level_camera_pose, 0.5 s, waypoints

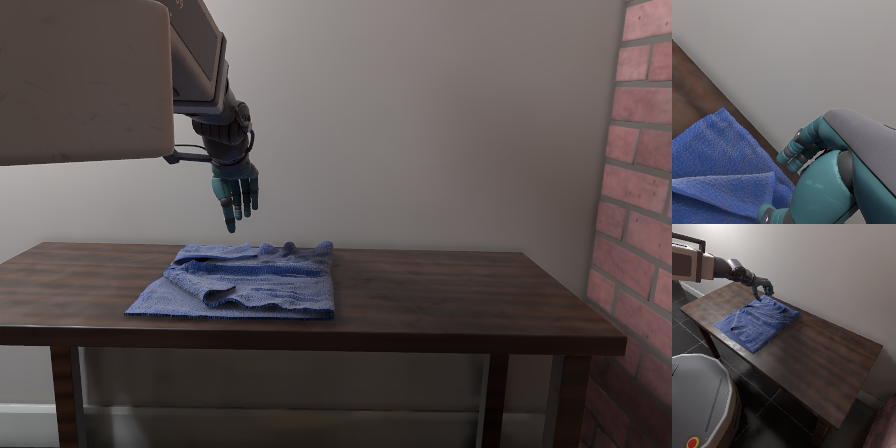R -184 224 980, 9 99 13, -13 -12 98, 42, tips 15 19 122, 21 76 123, 4 77 123, -12 77 119, -28 78 107. Camera 310, 1 23 97, 100 -3 0
R454556495509599513487488598042t500500500i500500500m500500500r500500500l500500500

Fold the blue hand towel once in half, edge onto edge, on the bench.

R459561498504599517457486589043l501499500
